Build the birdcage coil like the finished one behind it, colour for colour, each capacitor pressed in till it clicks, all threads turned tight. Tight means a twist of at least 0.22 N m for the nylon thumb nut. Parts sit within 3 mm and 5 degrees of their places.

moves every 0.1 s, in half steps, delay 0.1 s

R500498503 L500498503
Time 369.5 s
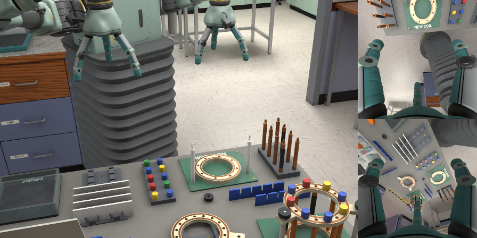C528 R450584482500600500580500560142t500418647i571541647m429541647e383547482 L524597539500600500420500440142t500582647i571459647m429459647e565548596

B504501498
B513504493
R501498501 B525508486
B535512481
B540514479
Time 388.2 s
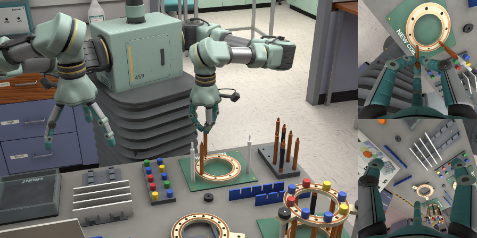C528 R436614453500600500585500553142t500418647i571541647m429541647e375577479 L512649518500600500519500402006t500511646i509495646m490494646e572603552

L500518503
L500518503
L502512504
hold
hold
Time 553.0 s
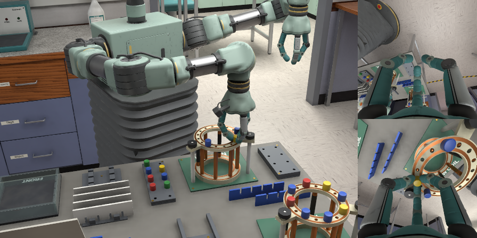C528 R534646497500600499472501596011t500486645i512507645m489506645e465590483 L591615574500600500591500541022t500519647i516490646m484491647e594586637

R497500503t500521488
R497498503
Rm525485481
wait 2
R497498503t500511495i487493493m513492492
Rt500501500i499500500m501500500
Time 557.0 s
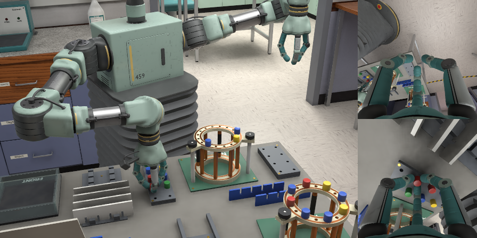C528 R472674481500600500475500597015t500485647i513508647m486508647e403609467 L591615573500600500591500541022t500519647i516490646m484491647e594586637

R500478503t500509495i488493493m511493493
R504458507500504500500t500516490i479488485m520488486
R519434515500506500500t500517490i478488485m521488486
R533416523500512500500t500515491i479489486m520488487
R546404530500516500500t500517490i477487484m522487485
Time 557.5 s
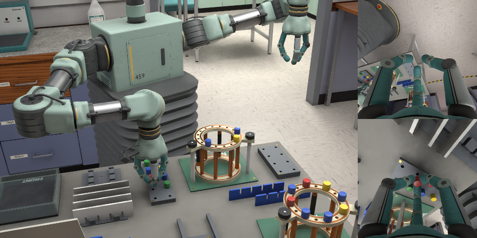C528 R474667483500600500479500598011t500487645i512507646m487508645e407604467 L591615573500600500591500541022t500519647i516490646m484491647e594586637

R553400534500518500500m522486484
R559402540501518499500t500518490i476487483m523486484
R562408542501518499500
R570420548500520500500
R576434553500518500500
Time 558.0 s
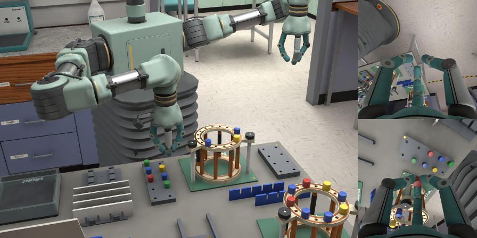C528 R487646491500600500493500600011t500487645i511507646m487508645e423593467 L591615573500600500591500541022t500519647i516490646m484491647e594586637

R582460556500518500500
R580486555500516500500
R562510542500512500500
R540520527
R516518512500504497500
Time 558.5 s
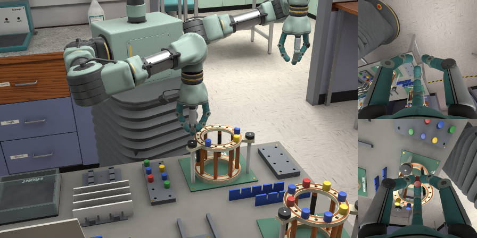C528 R505640502499600500505500600011t500487645i511507646m487508645e443591472 L591615574500600500591500541022t500519647i516490646m484491647e594586637

R504508504
hold
hold
hold
hold
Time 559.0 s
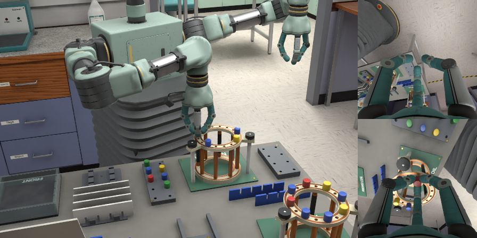C528 R506642502500600500506500600011t500487645i511507646m487508645e443592472 L591615573500600500591500541022t500519647i516490646m484491647e594586637

R496500502
R496504502
R494510500
R497514500
R497518500
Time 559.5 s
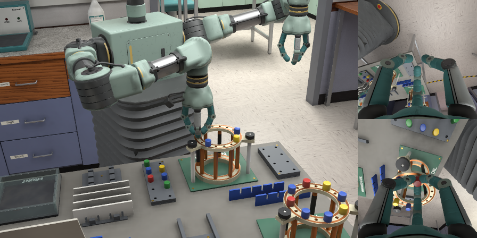C528 R506644502500600500506500600011t500487645i511507646m487508645e443593472 L591615573500600500591500541022t500519647i516490646m484491647e594586637

R497522500
R496524502
R497522500
hold
R497508500
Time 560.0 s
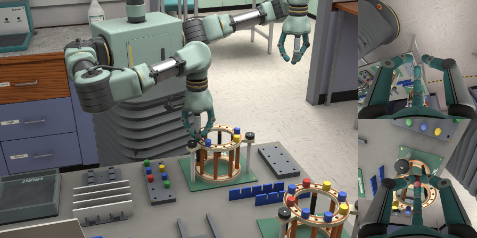C528 R506646502501600500506500600011t500487645i511506645m488507645e443595471 L591615574500600500591500541022t500519647i516490646m484491647e594586637

R497500500t500519489i476486482m524486483
R497498500
hold
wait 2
Rt500510495i487493492m513492493
R497498503t500501500i499500500m501500500
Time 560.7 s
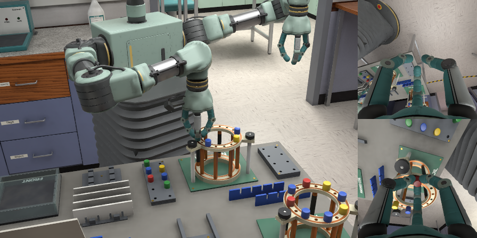C528 R506645502500600500506500600014t500486646i512507646m487508646e443594471 L591615574500600500591500541022t500519647i516490646m484491647e594586637

R496496502t500499500i501501500m499501500
Rt500497500i502501500m498501500
R497496500t500497499i502501499m498501499
R496492502
R493472502m499501500
R480456503500504500500t500499501i502501501
R448464503500514500500t500498501i503502501e467490491
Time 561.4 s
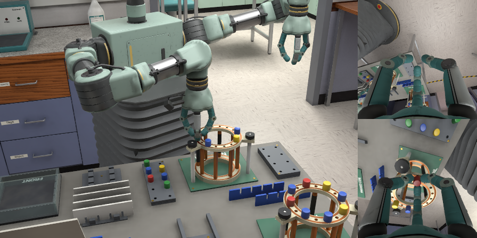C528 R506643502500600500506500600019t500482645i515508645m484510645e442592472 L591615573500600500591500541022t500519647i516490646m484491647e594586637

R415492505500528500500t500498501m499500501
R402538504500538500500t500498501m498501501
R408576504500542500500i501501501
R421604505500542500500t500499500
R432612504500542500500t500499500
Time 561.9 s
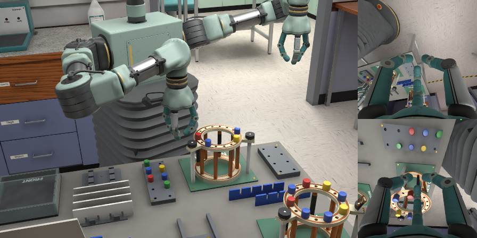C528 R489648503500600500529500596025t500480647i518510646m482510646e428602467 L591614573500600500591500541022t500519647i516490646m484491647e594586637

R442610506501540501500
R452602504501534501500
R468584502500522500500
R482562502
R493534502
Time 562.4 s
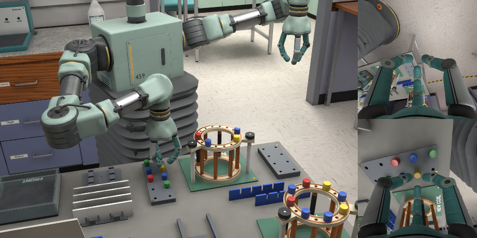C528 R478671504500600500553500585026t500479647i518510647m482510646e418619468 L591615573500600500591500541022t500519647i516490646m484491647e594586637

hold
hold
hold
hold
R497496500500498500500t500505500i495497500m504498500
R497498500500496500500
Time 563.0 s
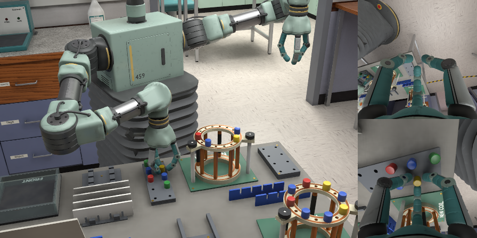C528 R478674504500600500553500585024t500480647i517510647m483510646e418620468 L591615573500600500591500541022t500519647i516490646m484491647e594586637

R499498501500494500500t500505500i495497500m504498500
R499498501500494500500t500505500i496498500m504497500
R499498501500494500500t500501500i498499499m501499500
R497494500500494500500t500507496i490494494m509494495
R500478500t500513492i482489488m517490489
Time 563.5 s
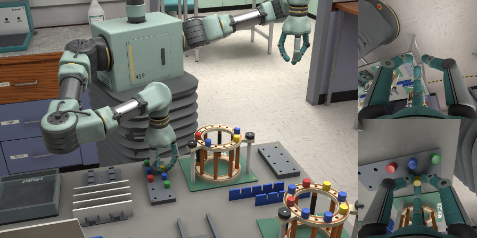C528 R478674504500600500549500587014t500485647i512507647m486508647e418620468 L591615573500600500591500541022t500519647i516490646m484491647e594586637

R506458503t500514492i482489488m518490488
R520430508t500514492i481489488m519490488
R536410512500502500500t500516491i479488486m521488486
R548398516t500517491i478487485m522488485
R557396518500504500500
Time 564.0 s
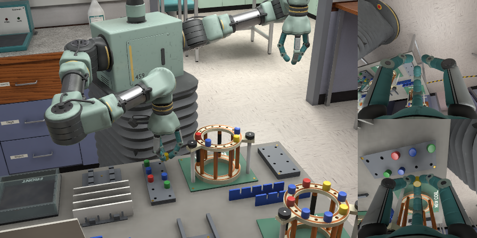C528 R484659506500600500549500587011t500487645i511506646m487507646e426610468 L591615573500600500591500541022t500519647i516490646m484491647e594586637

R566402521
R574410524500504500500
R587430528
R600450532500504500500
R610470533
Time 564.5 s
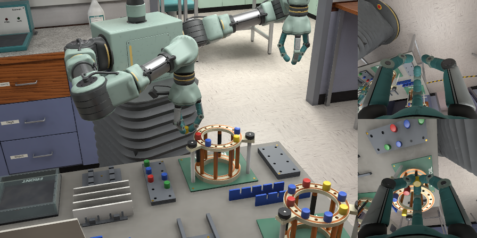C528 R502642511499600500551500586011t500487645i511506646m487507646e445597472 L591615573500600500591500541022t500519647i516490646m484491647e594586637

R613484533
R610494533500502497500
R603500532500504497500
R577508524
R550516514
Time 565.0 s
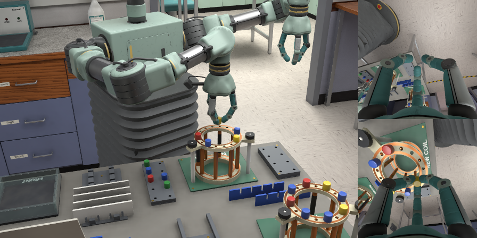C528 R526640517499600500553500585011t500487645i511506646m487507646e466593483 L591615574500600500591500541022t500519647i516490646m484491647e594586637

R521514507
hold
hold
hold
hold
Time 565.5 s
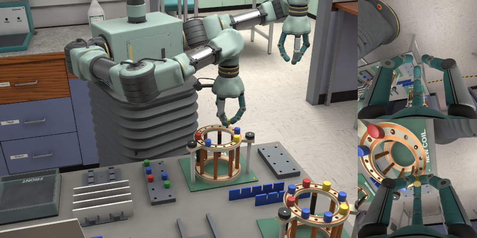C528 R529642518500600500553500585011t500487645i511506646m487507646e468595484 L591615573500600500591500541022t500519647i516490646m484491647e594586637

R497500503
hold
R497504503
R496508502
R496514502
R496518502
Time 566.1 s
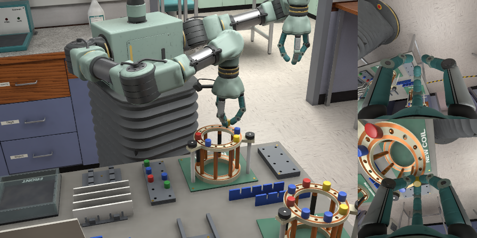C528 R529644518500600500553500585011t500487646i511506646m487507645e468596484 L591615573500600500591500541022t500519647i516490646m484491647e594586637

R499522501
R499524501
R499522501
Rt500517490i477489485m522488485
R499508501t500518490i477487484m522487485
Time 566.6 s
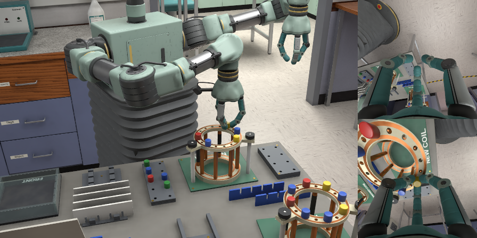C528 R529646518501600500553500585011t500486645i511506645m488507645e468597484 L591614574500600500591500541022t500519647i516490646m484491647e594586637

R499500501
Rt500519489i475486482m524486483
R496500502t500520489
hold
hold
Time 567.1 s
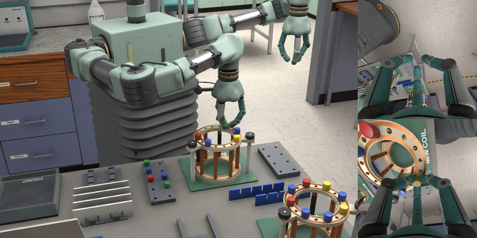C528 R529646518500600500553500585011t500486645i511506645m488507645e468597484 L591615573500600500591500541022t500519647i516490646m484491647e594586637

R499498501t500515492i480489487m519489488
Rt500505498i493496497m507496497
Rt500499500i501500500m499500500
R497496500t500498500i502501500m498501500
R497496500t500497499i502502499m498502499
R496492502i502502500m498502500e501502501
R493476499e501494501
R481458493t500499500i503502500
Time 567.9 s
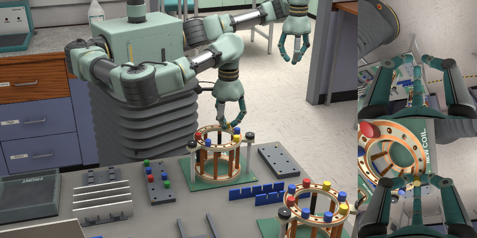C528 R529645518500600500553500585019t500482645i514508646m485509645e468597484 L591615574500600500591500541022t500519647i516490646m484491647e594586637

R454456478500504500500t500498501m499501501
R423470462500510500500i503502501m498501501
R398486450500514500500t500498501
R388492443500514500500
R386500443500514500500
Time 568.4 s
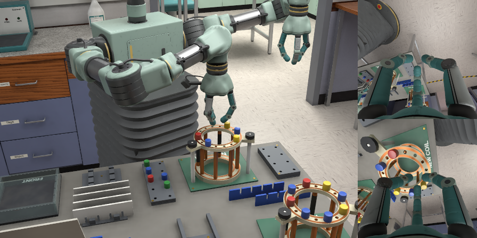C528 R516638512500600500558500582024t500480646i518510647m483510646e453594476 L591615574500600500591500541022t500519647i516490646m484491647e594586637

R387504445500516500500
R388514446501516501500
R391526446500516503500
R400548451500514503500
R414572457499514501500
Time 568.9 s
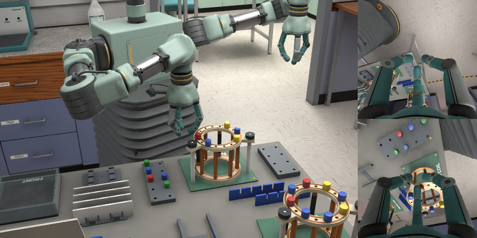C528 R491642499500600500567500574025t500480646i518510647m483510646e427599467 L591615574500600500591500541022t500519647i516490646m484491647e594586637

R437594470500512500500
R460610481500510500500
R480612492
R491604497
R497580500
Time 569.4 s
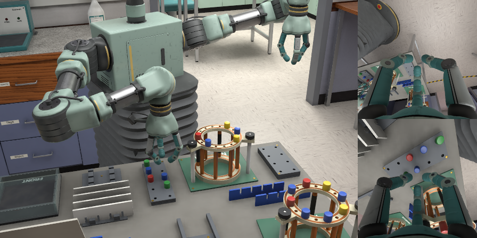C528 R480664494500600500573500569025t500480646i518510647m482510646e416615467 L591615573500600500591500541022t500519647i516490646m484491647e594586637

R499556501
R497530500
hold
hold
hold
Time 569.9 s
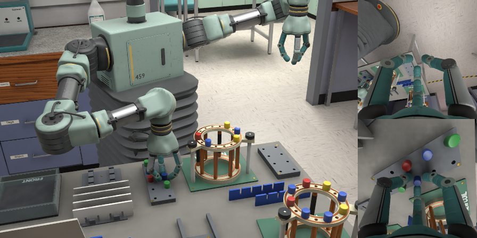C528 R480674494500600500573500569025t500480646i518510647m482510646e415620468 L591615574500600500591500541022t500519647i516490646m484491647e594586637

R499498501500502500500t500503500i496498500m503498500
R499498501500504500500t500504500i495498500m504498500
R499498501500506500500t500504500i495498500m504498500
R497496500499506499500t500504500i495497500m504498500
R497496500499506499500t500504500i497498500m504498500
R497494500500506500500t500508496i489493493m511494494
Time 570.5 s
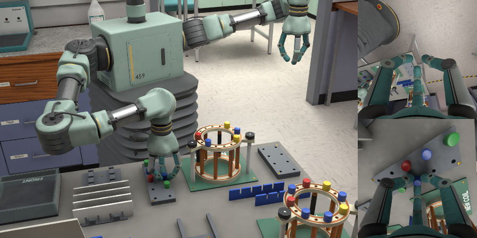C528 R480674494500600500575500566015t500484647i513508647m486508647e415620468 L591615573500600500591500541022t500519647i516490646m484491647e594586637

R499478501t500516491i479488485m521488486
R499456501t500517490i477487483m522487484
R500424500t500515491i479488486m520488486
R503402500i480489486
R514386500
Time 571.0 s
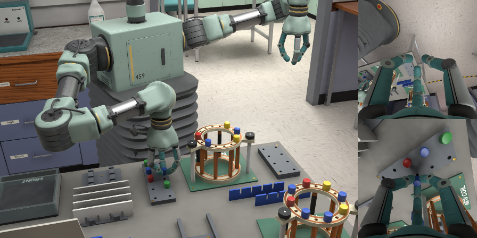C528 R480666494500600500576500565011t500486645i511507646m488507646e416613467 L591615573500600500591500541022t500519647i516490646m484491647e594586637

R528384499t500516491i478488485m521488485
R551390499t500517490i477487483m523487483
R568402498t500518490i476487483
R588422498
R600440496m523486483
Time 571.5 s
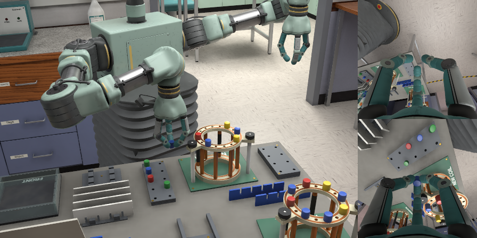C528 R490642493499600500576500565011t500486645i511506646m488507646e429597468 L591615573500600500591500541022t500519647i516490646m484491647e594586637

R610464495
R614482493
R612504493
R602520495499498499500
R575532497
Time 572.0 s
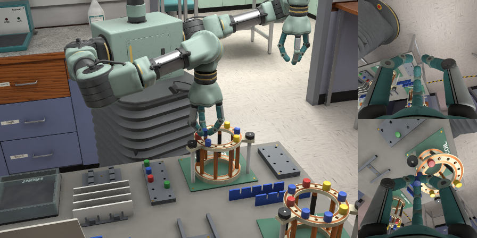C528 R515637492499600500576501565011t500486645i511506646m488507646e451591475 L591615573500600500591500541022t500519647i516490646m484491647e594586637

R545534499
R518524498
hold
R497500500500500497500
hold
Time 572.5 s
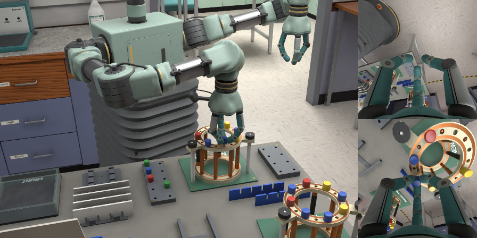C528 R524642491499600500576501565011t500486645i511506646m488507646e456594477 L591615573500600500591500541022t500519647i516490646m484491647e594586637

hold
R497498503
R499500504
R499504504
R497508503e504516501
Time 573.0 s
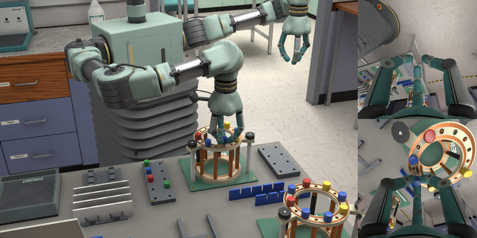C528 R524643491500600500576500565011t500486645i511506646m488507646e456595477 L591615573500600500591500541022t500519647i516490646m484491647e594586637

R496514502
R496518502
R497522503
R497524503
R497524503
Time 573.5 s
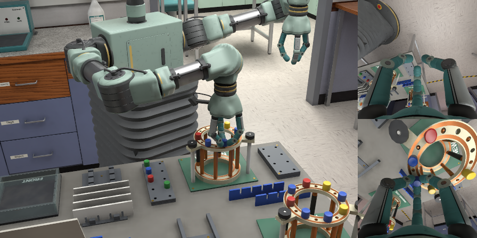C528 R524646491500600499576500565011t500486645i511506645m488506645e456598477 L591615574500600500591500541022t500519647i516490646m484491647e594586637

Rt500519489m524487482
R497508503i475486481m525486481
R497500503t500520488
R497498503t500521487i473485479m527485480
Rt500522487m527485479
Ri473484478
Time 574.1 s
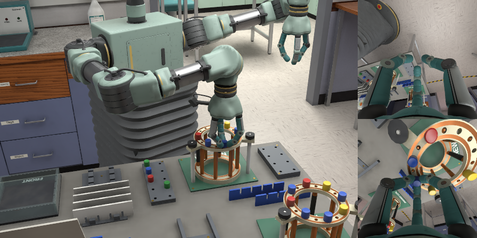C528 R524646491500600500576500565011t500486645i511506645m488506645e456598477 L591615573500600500591500541022t500519647i516490646m484491647e594586637

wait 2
R497498503t500517491i478488485m522488486
Rt500506497i492496496m508496496
R497496503t500499500i501500500m499500500
R497496503t500498500i502501500m498501500
R497494503t500497500i502501500m498502500
R496490502
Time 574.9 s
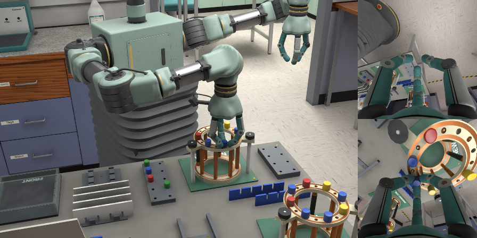C528 R524645491500600500576500565016t500483646i513507646m486507646e456597477 L591615574500600500591500541022t500519647i516490646m484491647e594586637

R490474502i501501500
R477458501500498500500
R445456500500488500500i503502500m499501500
R408468498500476500500m499501500
R378486497500466500500t500499501i503502501m498501501
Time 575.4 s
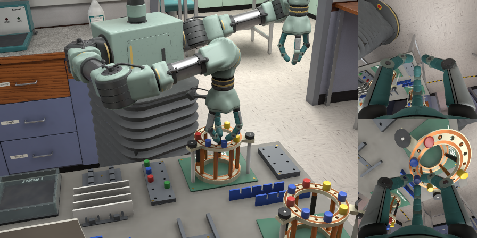C528 R519639492500600500573500568020t500481645i515508646m484509646e449593474 L591615574500600500591500541022t500519647i516490646m484491647e594586637

R366498499500462500500t500498501
R364512500500460500500i502501501m498501501
R371526502501460501500
R385554501501460501500
R401578499501460501500
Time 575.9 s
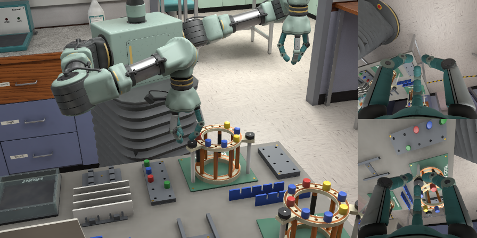C528 R490641492501600500550500587025t500480646i518510647m482510647e423596467 L591615573500600500591500541022t500519647i516490646m484491647e594586637

R414600501501460501500
R425606500500462500500t500499500
R435606501499464501500
R446600501500470500500
R463580501500480500500
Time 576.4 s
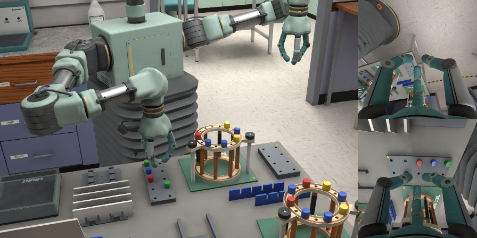C528 R473664492500600500522500598026t500479646i518510647m482510647e406609467 L591615573500600500591500541022t500519647i516490646m484491647e594586637

R480560500
R494532500
hold
hold
R497498500
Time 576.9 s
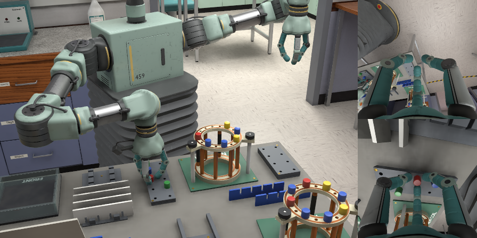C528 R470674492500600500516500599026t500479646i518510647m482510647e404614468 L591615573500600500591500541022t500519647i516490646m484491647e594586637

hold
Rt500504500i496498500m504498500
R497498500500498500500i495498500m505497500
R497498500500496500500t500505500i495497500m505497500
R497498500500494500500t500505500i495497500m505497500
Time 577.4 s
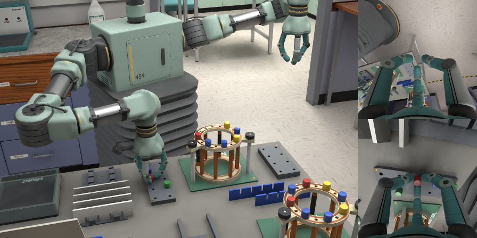C528 R470674492500600500515500599017t500483646i514508647m486508647e404614468 L591615573500600500591500541022t500519647i516490646m484491647e594586637

R497498500500494500500t500504500
R499498501500494500500t500504498i493496496m507496496
R499496501500494500500t500510494i485492490m515492490
R500480503t500512493i483490488m518490488
R504458504500496500500t500511494i485492490m516492490
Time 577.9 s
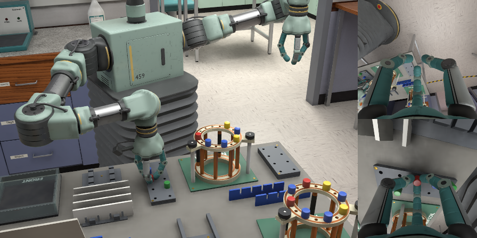C528 R470673492500600500511500599012t500485646i512506646m488506646e404613468 L591615573500600500591500541022t500519647i516490646m484491647e594586637

R522434515500494500500t500514493i481490488m520489488
R542422529500490500500t500516491i479489486m522488485
R560416541500486500500i478488486
R572420546500484500500
R578422549500484500500t500516491i478488485m523487484
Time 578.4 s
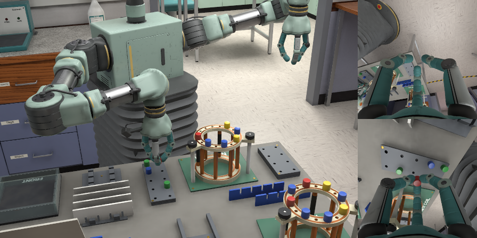C528 R480658498500600500503500600012t500486645i512506646m488506646e417603466 L591615573500600500591500541022t500519647i516490646m484491647e594586637

R579426551500484500500
R580428552500486500500
R583434555500486500500
R588446556500486500500
R590458559501484499500
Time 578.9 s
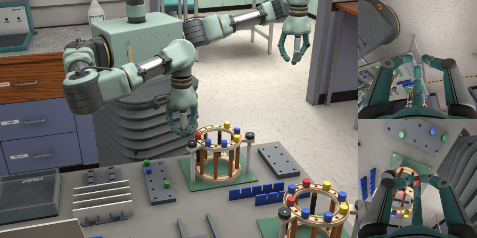C528 R499643509499600500491500600011t500486645i512506646m488506646e441592471 L591615573500600500591500541022t500519647i516490646m484491647e594586637

R592476560501484499500
R588490556501486499500e594498546
R566508544499490499500
R542516529500494497500
R517514514
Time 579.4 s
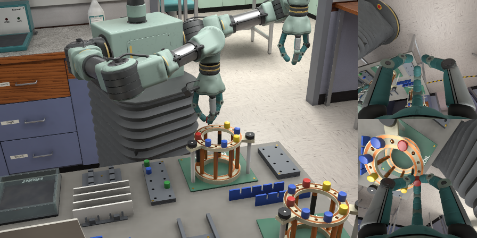C528 R517641520499600500482500598011t500486645i512506646m488506646e460591480 L591615574500600500591500541022t500519647i516490646m484491647e594586637

hold
hold
hold
R499498501
hold
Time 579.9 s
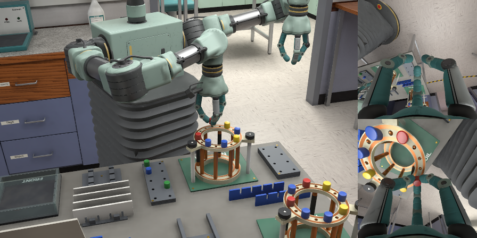C528 R518642520500600500481500598011t500486645i512506646m488506646e461592480 L591615573500600500591500541022t500519647i516490646m484491647e594586637

hold
R497500503
R497504503
R497508503
R496514502
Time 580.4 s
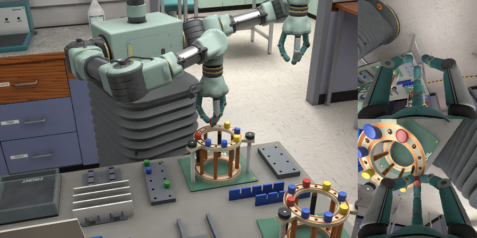C528 R518643520500600500481500598011t500486645i512506646m488506646e461592480 L591615573500600500591500541022t500519647i516490646m484491647e594586637

R496518502
R497522503
R499524501t500517491i477488485m524487483
R499522501t500518490i476488484m525487482
Rt500519489i475488483m525487482
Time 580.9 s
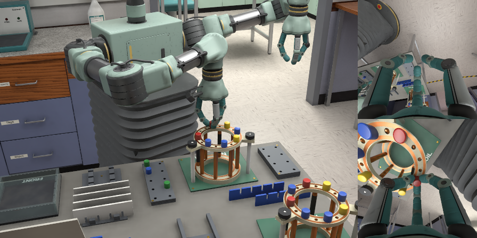C528 R518646520501600500481500598011t500486645i512506645m489506645e461594480 L591615574500600500591500541022t500519647i516490646m484491647e594586637

R499508501i474486481m526486481
R499500501t500520489
R499498501i473486480m527485480
Rt500520488
hold
